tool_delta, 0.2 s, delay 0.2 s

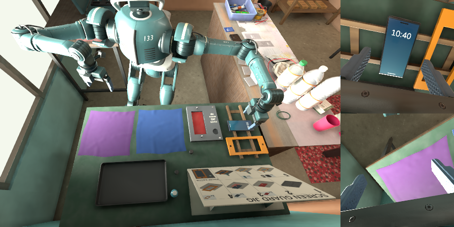R -327 618 498, 0 100 0, 97 0 -24, 110. L 439 709 370, 1 100 0, 3 0 -100, 86. Base. Camera 798, 3 87 49, 100 -4 0

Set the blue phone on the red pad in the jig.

R500500500 L499502537500500500500 B500500500
